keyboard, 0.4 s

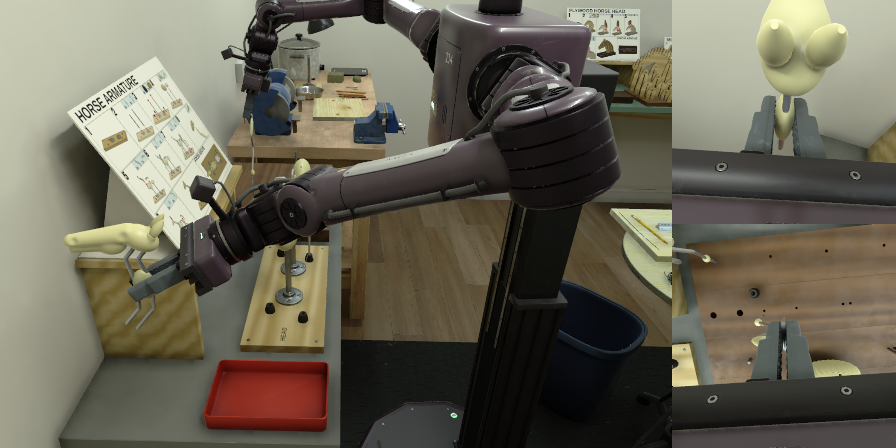R -244 440 1423, -26 96 1, 2 0 100, 4. L -254 411 557, -88 41 -23, -25 0 97, 14. Base. Camera 705, 1 49 87, 100 -2 0

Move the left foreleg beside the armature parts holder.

R> a6 f18 x4 L> x14
